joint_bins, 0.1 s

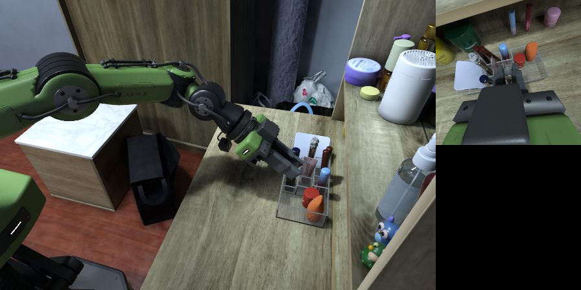R joints -46 78 3 40 43 13 21, 615 353 69, 83 -6 -56, -8 -100 0, 18. Torso joints 117. Camera 602 -91 516, -24 70 -67, 96 29 -3

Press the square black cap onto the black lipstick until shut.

128 128 128 128 128 128 128 0 128
